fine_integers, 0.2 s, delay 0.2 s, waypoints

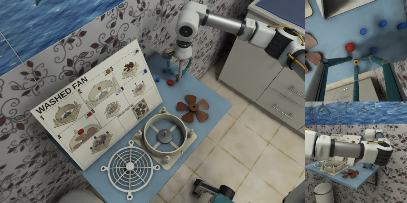R 597 -334 12, 0 0 -100, 52 -86 0, 32, tips 0 -22 200, 19 12 199, -19 12 199. Base. Camera 347 270 829, 28 -44 -85, -83 -56 2
59699,-33353,1159,-30241,-8441,-42,3176,0,-2180,19956,1925,1171,19930,-1920,1172,19920,0,0,0

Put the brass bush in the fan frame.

59740,-33396,1142,-30276,-8438,-60,2327,0,-1747,19949,1520,908,19925,-1530,908,19920,-71,-1,1
